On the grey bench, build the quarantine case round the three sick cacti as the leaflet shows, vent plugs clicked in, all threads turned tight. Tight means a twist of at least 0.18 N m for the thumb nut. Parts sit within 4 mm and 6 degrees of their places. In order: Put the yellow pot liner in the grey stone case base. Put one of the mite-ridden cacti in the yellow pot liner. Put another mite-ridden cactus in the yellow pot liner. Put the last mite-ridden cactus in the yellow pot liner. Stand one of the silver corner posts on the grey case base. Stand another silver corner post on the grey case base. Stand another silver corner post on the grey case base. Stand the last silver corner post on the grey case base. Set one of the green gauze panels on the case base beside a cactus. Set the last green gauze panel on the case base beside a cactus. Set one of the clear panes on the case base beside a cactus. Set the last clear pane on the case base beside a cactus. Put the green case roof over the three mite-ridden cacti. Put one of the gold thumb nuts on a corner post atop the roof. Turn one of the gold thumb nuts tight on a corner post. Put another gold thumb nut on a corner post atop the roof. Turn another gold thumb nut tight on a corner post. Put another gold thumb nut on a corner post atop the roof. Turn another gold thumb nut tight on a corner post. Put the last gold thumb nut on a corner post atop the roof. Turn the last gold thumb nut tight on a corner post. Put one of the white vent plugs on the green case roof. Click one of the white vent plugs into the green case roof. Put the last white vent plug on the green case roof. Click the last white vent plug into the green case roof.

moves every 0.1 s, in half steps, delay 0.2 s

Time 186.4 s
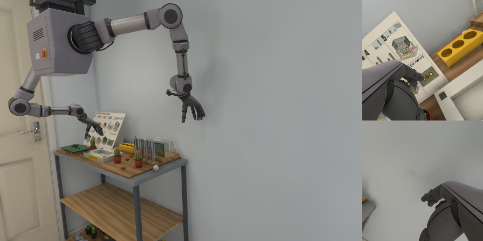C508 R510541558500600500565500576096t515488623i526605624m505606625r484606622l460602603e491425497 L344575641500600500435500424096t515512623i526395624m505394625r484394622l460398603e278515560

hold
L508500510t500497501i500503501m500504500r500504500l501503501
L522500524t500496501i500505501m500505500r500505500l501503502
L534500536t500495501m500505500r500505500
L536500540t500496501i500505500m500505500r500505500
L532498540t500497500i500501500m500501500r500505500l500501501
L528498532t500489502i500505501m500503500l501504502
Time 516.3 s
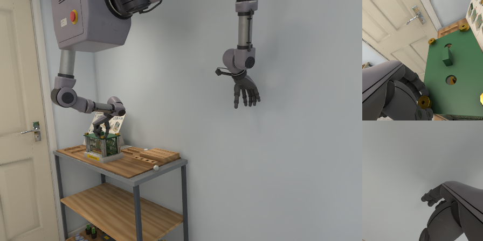C508 R567520507500600500566500575096t515488623i526605624m505606625r484606622l460602603e547403447 L376567594500600500598500480020t515471624i522436625m505436625r489460565l473462558e361504519

L500498500500612500500t504471488i499515495m500516493r500500497l500500498
L500498500500616500500t503473489i499514495m500514494l500500498
L500498500500620498500t502475491i499512496m500513495r500500497l500500498
L500498500500618498500t502478492i499511497m500511496l500499498
L500498500502616498500t502479493i499510497r500499497l500499498
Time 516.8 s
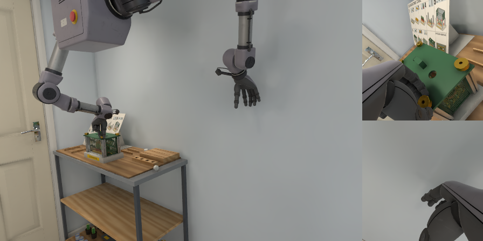C508 R567520507500600500566500575096t515488623i526605624m505606625r484606622l460602603e547403447 L376567594499600499551500414018t515470624i522437625m505437625r489460561l473462555e348498508

L500498500500616498500t501481493i499509497m500509496l500499498
L500498500500608498500t501483495i499508498r500499498l500499498
L500498500500598498500t501485495m500508497r500499498
L500498500500590498500l500499499
L500498500500584498500r500499499l500499499
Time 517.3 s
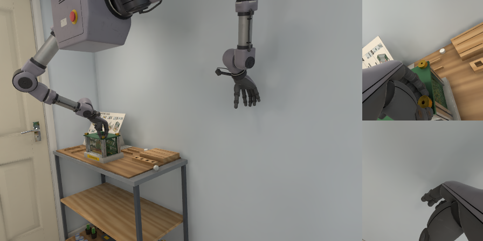C508 R567520507500600500566500575096t515488623i526605624m505606625r484606622l460602603e547403447 L376567593499600500453499412019t516470624i522436625m505436625r488459557l472461552e322483513

L500498500498580498500i499507498
L500500500498582500500
L500500500498584500500t500483495i499508498
L500498500498584500500
L500498500496592500500
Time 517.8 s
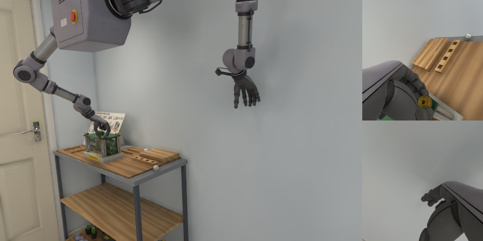C508 R567520507500600500566500575096t515488623i526605624m505606625r484606622l460602603e547403447 L376567593499600501405500469019t516470624i522436625m505437625r488457556l472460551e311471535

L500498500496606500500
L500498500496616500500
L500500500498618500500t500484495
L500500502498618500500t500492498i500504499m500504499
L500502502498616502500t501500500i500499500m500499500
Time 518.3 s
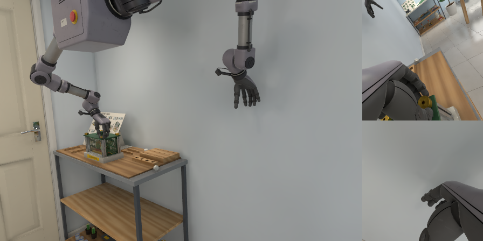C508 R567520507500600500566500575096t515488623i526605624m505606625r484606622l460602603e547403447 L375567593500600501418499557019t515471624i522437625m505437625r488457556l472460551e318474552

L502496502496580502500t500501500
L502490500496522504500i500499500m500499500
L498484500500464504500t499500500i500499500m500499500
L498480498500422502500t500501500i500499500m500498500
L498482498500398500500t500505500i501494500m500494500r500500501l500500501
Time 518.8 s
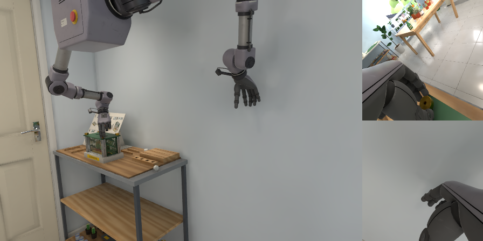C508 R567520507500600500566500575096t515488623i526605624m505606625r484606622l460602603e547403447 L376566594500600500466500594023t515473624i522434626m505435625r488457556l472460551e335488554

L500492498500390500500t500504500i500495500r500501505l500501504
L502498498500388500500r500503506
L500500498500386498500r500503507l500501504
L500500500500394498500r500501505l500501504
L500500498500406498500r500500504l500501504
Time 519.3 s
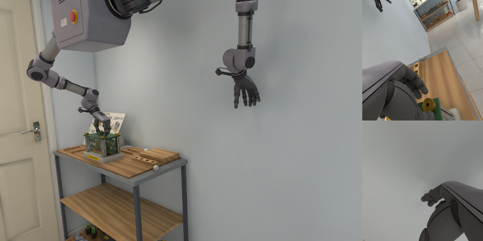C508 R567520507500600500566500575096t515488623i526605624m505606625r484606622l460602603e547403447 L376563594498600500404498529032t515477624i523429626m505430625r489460561l472461554e314469553

L504500498502416498500l500501503
L504500498502418498500l500501502
L504500500502418498500
L502500500502418500500
L502500500502412500500
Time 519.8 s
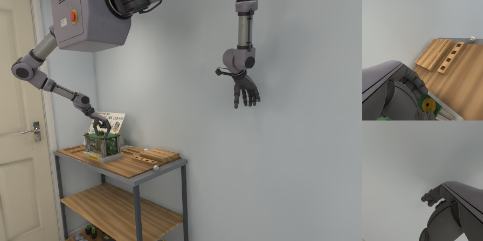C508 R567520507500600500566500575096t515488623i526605624m505606625r484606622l460602603e547403447 L376563593500600499413499450033t515477624i523429626m505429625r489460566l473462559e309468536

L502500500502404500500
L502500502502398502500
L500500502502392502500
L502500502502388502500
L500500502502386502500
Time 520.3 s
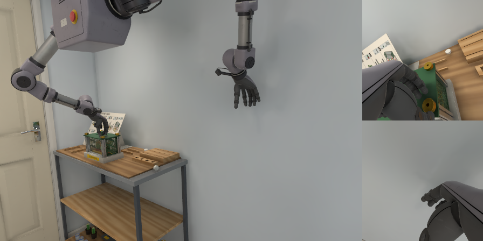C508 R567520507500600500566500575096t515488623i526605624m505606625r484606622l460602603e547403447 L376563594500600499479499402033t515477624i523429626m505429625r489460566l473462559e321482513

L502500502502388502500
L500500502502390502500
L500506502500386502500
L500514500500390502500i500502500m500501500
L502518500500412502500t500496500i500505500m500505500
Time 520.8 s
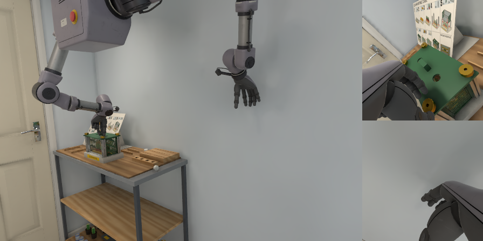C508 R567520507500600500566500575096t515488623i526605624m505606625r484606622l460602603e547403447 L376563594501600500572499430033t515477624i523429626m505429625r489460566l473462559e347498508

L502518498498442502500t500493500i499506500
L500512500498468502500t500496500i499506500m500505500
L498504500t500496500i499506500m500501500
Lt500497500i500501500
Lt501491498i500505498m500505498
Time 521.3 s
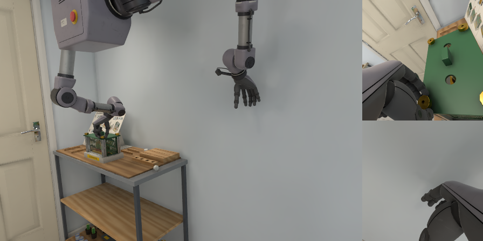C508 R567520507500600500566500575096t515488623i526605624m505606625r484606622l460602603e547403447 L376567594500600500598500481023t515472624i522435626m505434625r489460566l473462559e361504519

Lt502480493i499511496m500510496r500500497l500500498
hold
Lt502479492i499512496m500510496r500500497l500500497
Lt502479492i499513496m500510496r500500497
L498500498t502478492l500500498
Lm500511496r500500497l500500498
Lt502477492i499514496r500499497l500500498
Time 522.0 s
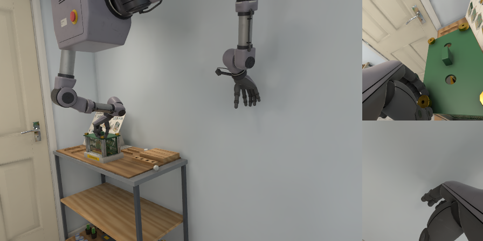C508 R567520507500600500566500575096t515488623i526605624m505606625r484606622l460602603e547403447 L376567594500600500598500481019t515469623i522436625m505436625r489460561l473462556e361504520

Lt503476491i499514495m500511495l500500498
L500500500500518500500r500499498l500499498
L500498500500562500500r500499498l500499498
L498498500500598500500t503474490i499514495l500499498
L498498500500614500500t503472489i499515495m500512495r500499499
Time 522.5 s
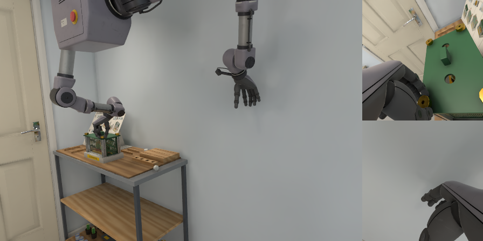C508 R567520508500600500566500575096t515488623i526605624m505606625r484606622l460602603e547403447 L376567594500600500596500470018t515470624i522437625m505436624r488459558l473462553e360504518

L500498500500618498500r500499499l500499499
L500498498502620498500
L500498498502620498500
L500498498500620498500t502474490i499514495m500511496l500499499
L500498500500614498500
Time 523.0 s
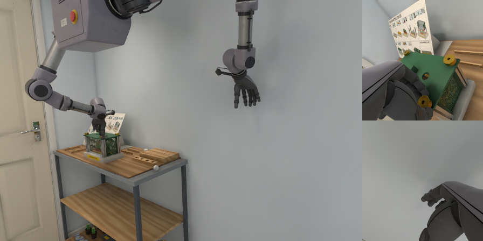C508 R567520507500600500566500575096t515488623i526605624m505606625r484606622l460602603e547403447 L376567594499600500524500403018t515470624i522437625m505436624r488457556l472461551e340494506

L500498500500606498500
L500498500500594498500t502476491m500510496
L498498500500586498500
L498498500500586498500
L500498500498584498500i499513496
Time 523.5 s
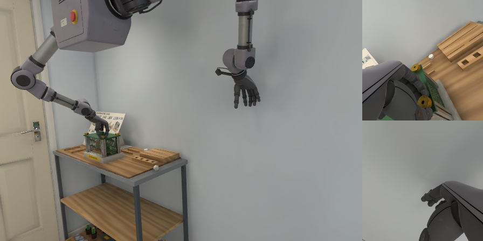C508 R567520507500600500566500575096t515488623i526605624m505606625r484606622l460602603e547403447 L376567593499600500435500424018t515470624i522437625m505436625r488457556l472460550e318480518

L500498500498580500500
L498498502498582500500
L500498500498588500500
L500498500498600500500
L500498500498612500500t502477492
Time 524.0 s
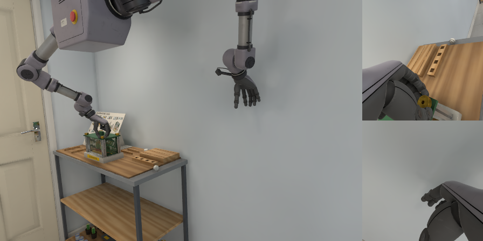C508 R567520507500600500566500575096t515488623i526605624m505606625r484606622l460602603e547403447 L375567593499600501401499489018t515469624i522436625m505436625r488457556l472460550e310469541

L500498500498618500500
L500498500496618500500t501483494i499510497m500508497
L500500502496618500500t500494498i500503499m500503499
L500500502498610502500t499500500i500499500m500499500
Lt497500500
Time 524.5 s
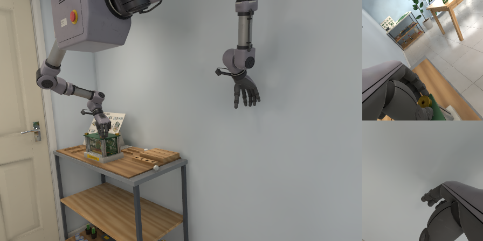C508 R567520508500600500566500575096t515488623i526605624m505606625r484606622l460602603e547403447 L375567594500600501438500579019t517470624i522436625m505436625r488457556l472460550e324480553

L504500502498504502500t497501500i500498500m500499500
L500500500498458502500i500498500m500499500
L500500498500434500500t499502500i500496500m500497500
L500500498500426500500t500505500i501493500m500494500r500501503l500501503
L500500500500428500500t500503500i500496500m500498500r500502505l500501504
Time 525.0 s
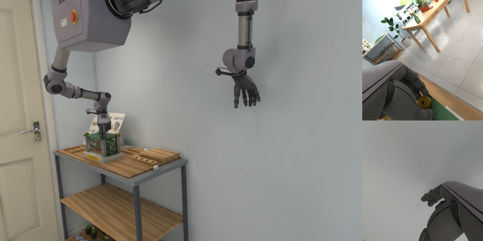C508 R567520507500600500566500575096t515488623i526605624m505606625r484606622l460602603e547403447 L375567594499600500452500588023t515473624i522434625m505434625r488457556l472460550e333487554

L502500500500438498500t501506500i500496500m500497500r500501505l501502505
L500500500500454498500t501503500i500499500r500501505l500501504
L500500500500476498500r500501505l500501504
Ll500501503
Lr500500503l500501503
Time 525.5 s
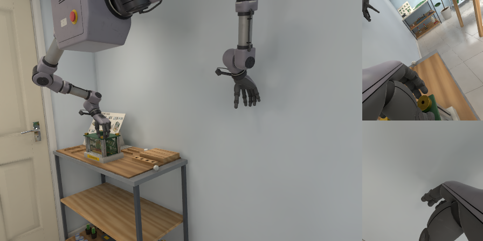C508 R567520507500600500566500575096t515488623i526605624m505606625r484606622l460602603e547403447 L375567593499600499414500551034t515478624i523428625m505429625r489459562l473462556e320476552

Lt500499500
Li500502500m500502500r500500501l500500501
L500500498t500498500i500501500m500501500
Lt500490499i500505499m500505499r500500499l500499499
L500500498t501483496i499508498m500508497r500500497l500500497
Lt501481495i499510498m500509497
L500500500500498500500t502476492i499512497m500511496r500500497l500500498
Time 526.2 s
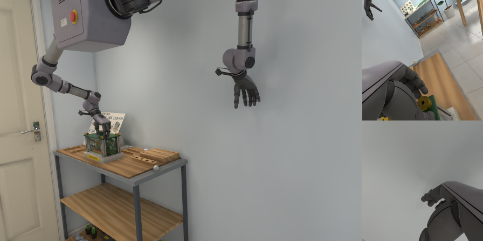C508 R567520507500600500566500575096t515488623i526605624m505606625r484606622l460602603e547403447 L375567593500600500414500551031t515476624i523430625m505431625r489460566l473463559e319475552

L502500500500502500500t503473489i499512496m500513495r500500497l500500498
L502498500500520500500t503472489i499512496m500514495l500500498
L502498500500538500500t503472489i499513496m500515495r500500497l500500498
L502498500500548500500r500499497l500500498
L502500500500548500500t500472488l500499498
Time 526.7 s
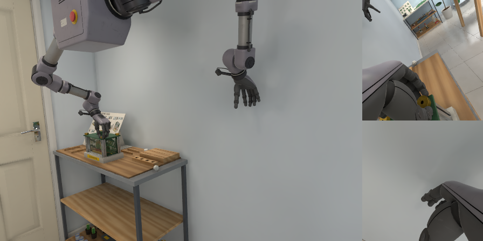C508 R567520507500600500566500575096t515488623i526605624m505606625r484606622l460602603e547403447 L375567593500600500416500555018t516469623i522437624m505435624r489460561l473462555e320476552

L500500500500550500500r500499497l500499498
L500500498500550500500
L500500500500550502500
L498500500498546502500t497472488m500512494r500499499l500499499
L498500498498530502500
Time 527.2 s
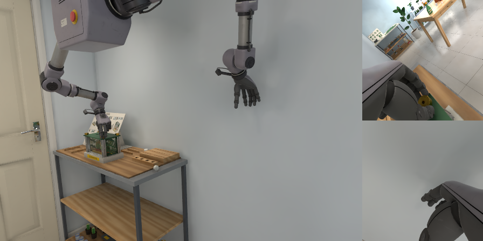C508 R567520508500600500566500575096t515488623i526605624m505606625r484606622l460602603e547403447 L375567594501600500448500585017t519469623i522436624m505437624r488459557l473462553e330484554

L498500498
hold
L498500498500502500500t495472488r500499500l500499499
hold
hold
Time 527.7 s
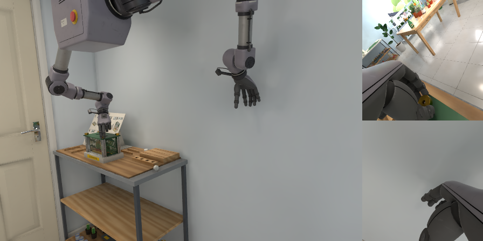C508 R567520508500600500566500575096t515488623i526605624m505606625r484606622l460602603e547403447 L376567594500600500467500594017t520469623i522436625m505437624r488458556l472461552e336488554

hold
Lt497485495i500507498m500506498
Lt501500500i500501500m500501500
Lt500501500i500499500m500499500
hold
Lt499500500i500499500m500499500
Li500499500m500499500
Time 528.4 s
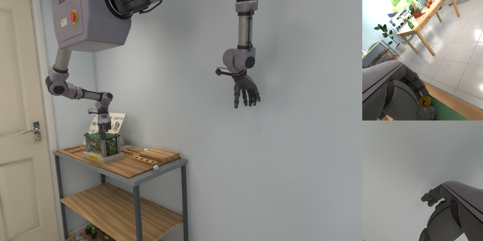C508 R567520507500600500566500575096t515488623i526605624m505606625r484606622l460602603e547403447 L375567594500600500467500595021t520471624i522435625m505436624r488457556l472460551e336488554

Lt500504500i500495500m500496500l500500501
Lt498506500m500494500r500502504l500501504
Lt497507500m500494500r500501505
Lt497503500m500497500r500501505l500501504
L500484500t498503501i500497501m500497501r500501505l500501504
L500454500500498500500t499504501i500495501m500496501r500501505l500501504
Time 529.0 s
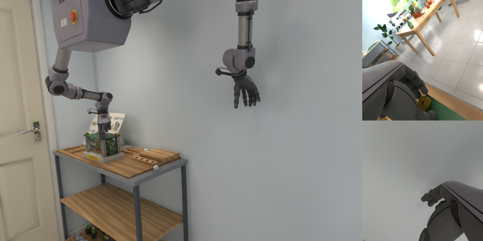C508 R567520507500600500566500575096t515488623i526605624m505606625r484606622l460602603e547403447 L375567594500600500468500595033t517478624i523430625m505429625r488458560l472461554e336488554

L498424504502488500500t499503500r500502504l500501503
L496404504502476500500l500501502
L502396506500466500500
L512398512498462498500
L528416528498462498500
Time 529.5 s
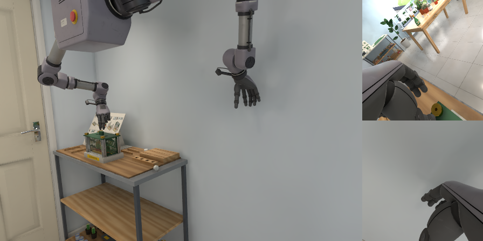C508 R567520507500600500566500575096t515488623i526605624m505606625r484606622l460602603e547403447 L375550594499600501457498590041t515481624i523425626m505425626r489460566l473462559e322475559

L544442550498462498500
L560466566498462498500
L566486574498464498500
L562498568500470500500
L552500556500478500500
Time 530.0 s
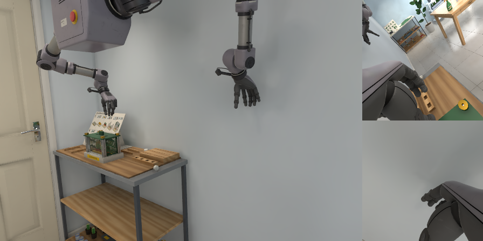C508 R567520507500600500566500575096t515488623i526605624m505606625r484606622l460602603e547403447 L385533606500600500429500570042t515481624i523425626m505425626r489460566l473462559e316454573

L534500538502486500500
L514500518502494500500
hold
hold
hold
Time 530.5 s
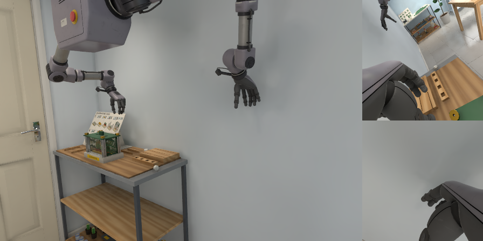C508 R567520507500600500566500575096t515488623i526605624m505606625r484606622l460602603e547403447 L395533616500600500419500559042t515481624i523425626m505425626r489460566l473462559e328470572

R500504500 L500504500
R500516500e500516500 L500516500e498514500
R500532500e500532498 L500532500e498530500
R500546500e500544502 L500546500e500544500
R500552500e502548510 L500554500e506552496
R500550500e500546508 L500550500e504550496
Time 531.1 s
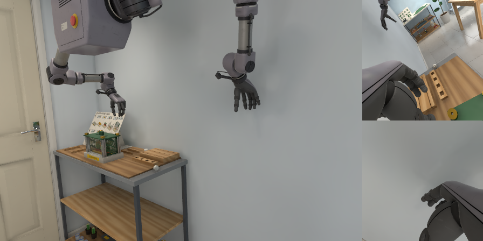C508 R567525507500600500566500575096t515488623i526605624m505606625r484606622l460602603e547407447 L395538616500600500419500559042t515481624i523425626m505425626r489460566l473462559e328474572

R500544500e500542504 L500544500e500542498
R500540502e500540500 L500538500e498538500
R500540500e500542498 L500540500e498540500
R500540500e500542498 L500540500e498540500
R500540500e500542496 L500538500e498540502
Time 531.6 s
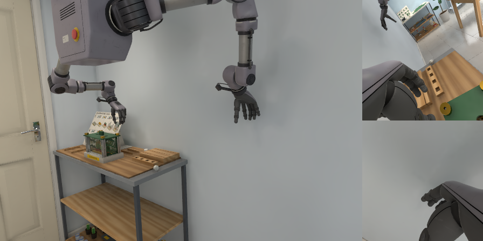C508 R567537508500600500566500575096t515488623i526605624m505606625r484606622l460602603e548418449 L395550616500600500419500559042t515481624i523425626m505425626r489460566l473462559e329486571

R500530500e498536486 L500528500e492530506
L500514500
hold
hold
hold
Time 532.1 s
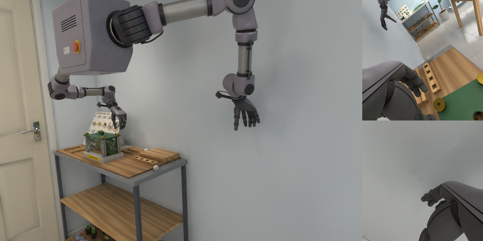C508 R567544508500600500566500575096t515488623i526605624m505606625r484606622l460602603e547428447 L395557616500600500419500559042t515481624i523425626m505425626r489460566l473462559e327495572

hold
L514514510500488500500
L528530522500478500500
L540542528500470500500
L544544532500466500500
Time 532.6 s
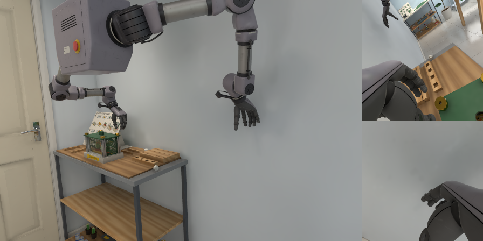C508 R567544508500600500566500575096t515488623i526605624m505606625r484606622l460602603e547427447 L397559618500600500416500554042t515481624i523425626m505425626r489460566l473462559e329496571

L544544532500464500500
L546546534502464500500
L546546534502464500500
L546546534502464500500
L546546534502464500500
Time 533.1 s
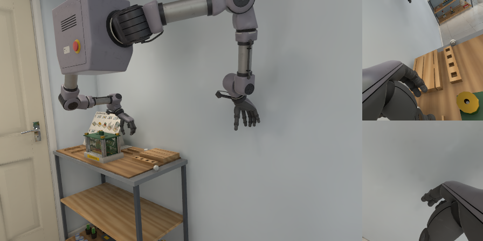C508 R567544508500600500566500575096t515488623i526605624m505606625r484606622l460602603e547428447 L408571626500600499403500526042t515481624i523425626m505425626r489460566l473462559e343510568

L546546534502464500500
L546546534502464500500
L546546536502464502500
L544546534502464502500
L544544532502466500500
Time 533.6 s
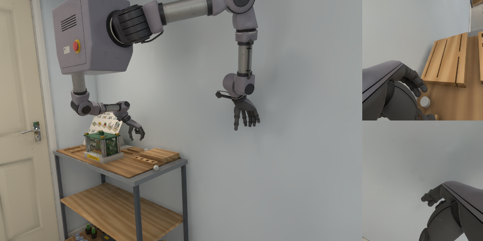C508 R567544507500600500566500575096t515488623i526605624m505606625r484606622l460602603e547428447 L420584635500600499400500493042t515481624i523425626m505425626r489460566l473462559e361518566

L534536526502472500500
L528528522502478500500
L516516514502486500500
hold
hold
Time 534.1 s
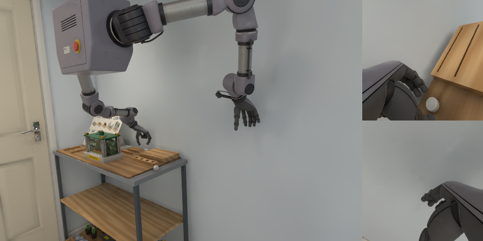C508 R567544508500600500566500575096t515488623i526605624m505606625r484606622l460602603e547428447 L430593642500600499405500468042t515481624i523425626m505425626r489460566l473462559e376520566

hold
L506518502
L514534504
R502500500 L516536504
L510530504
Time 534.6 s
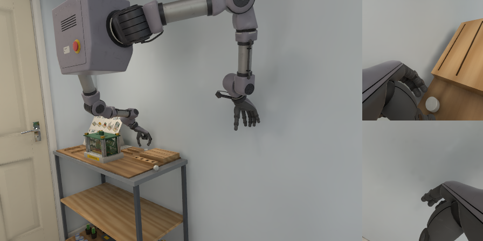C508 R567544508500600500566500575096t515488623i526605624m505606625r484606622l460602603e547428447 L431596643500600500406500467042t515481624i523425626m505425626r489460566l473462559e378519567

L504528502
L502526502
L500516500
hold
hold
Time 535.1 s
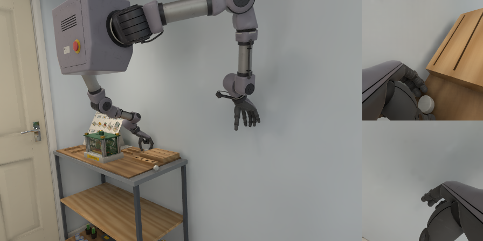C508 R567544507500600500566500575096t515488623i526605624m505606625r484606622l460602603e547428447 L433604644500600500406500467042t515481624i523425626m505425626r489460566l473462559e386517571

Lt500498501i500503500m500502500
Lt500495501i499507500m500506500
Lt500491500m500509500
Lt500494500i499507500m500506500
Lt500494500i499506500m500506500
